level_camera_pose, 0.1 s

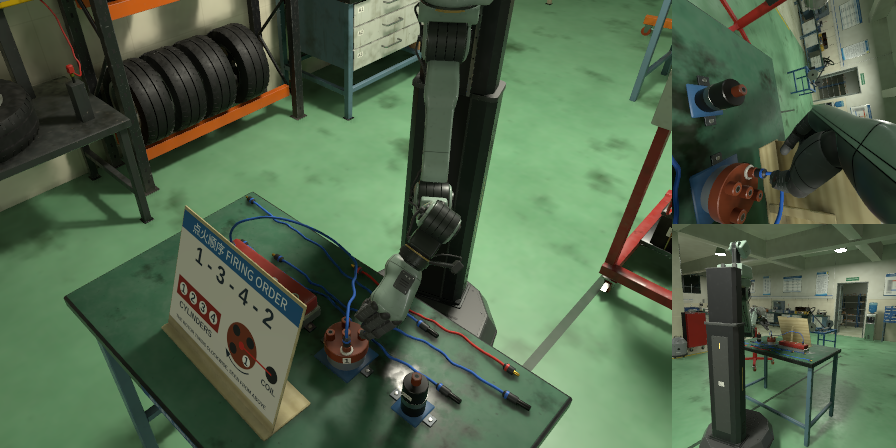R 58 944 800, -54 83 14, -26 0 -97, 17, tips 19 31 149, 20 82 150, 8 52 89, -13 48 79. Base. Camera 1920, -1 64 77, 100 1 0
R515736450446583514474500403017t500500500i500500500m500500500r500500500 B500500500

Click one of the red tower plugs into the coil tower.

R517731450445583510482499402021t501497500i500502500
